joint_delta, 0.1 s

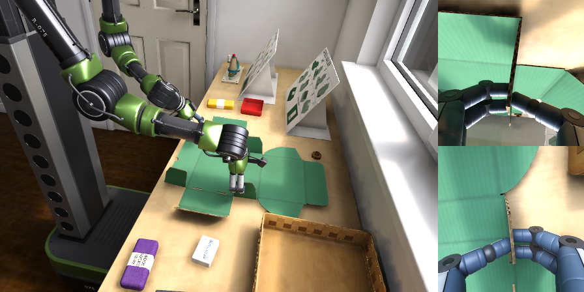R joints -2 21 61 41 -77 82, 611 -132 49, 13 0 -99, 0 -100 0, 0, tips 0 -6 127, 12 7 129, -12 8 129. L joints -38 -16 97 -51 -84 -33, 429 113 55, 60 -5 -80, 4 100 -4, 0, tips 0 6 127, 12 -7 129, -12 -8 129. Torso joints 680. Base. Camera 650 -796 698, -14 79 -60, 98 21 5

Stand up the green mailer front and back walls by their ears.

R497403612516573437500t500512492i500490494m500489495 L565562478573454344501t500488493i500509495m500510495 T499 B500500500
